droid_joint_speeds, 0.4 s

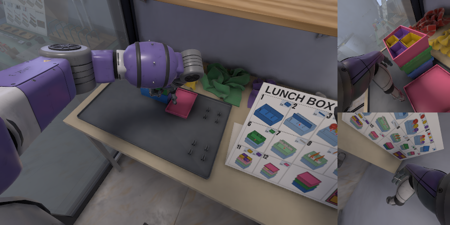R joints -13 147 23 132 114 -78 71, 261 -273 282, -79 -26 -55, 60 -48 -64, 46, tips 15 16 124, 21 78 125, 4 78 125, -12 79 122. L joints 86 33 -85 87 46 -109 138, 512 225 90, 0 0 -100, -8 -100 0, 65, tips 16 8 124, 16 -102 124, 6 -44 75, -10 -40 66. Torso joints 468. Base. Head 24 54. Camera 135 30 567, 54 24 -81, 41 -91 0

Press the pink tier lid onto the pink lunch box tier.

[0.01, 0.00, 0.00, 0.00, 0.00, 0.00, 0.00, 0.52, 0.000, 0.000, 0.000, 0.000, 0.000, 0.000, 0.000, 0.000, 0.000, 0.000, 0.000, 0.000, -0.12, -0.20, -0.02, -0.38, -0.05, 0.13, 0.09, 0.32, 0.000, 0.000, 0.000, 0.000, 0.000, 0.000, 0.000, 0.000, 0.000, 0.000, 0.000, 0.000, -0.001, 0.000, 0.000, 0.000, 0.00, 0.00]
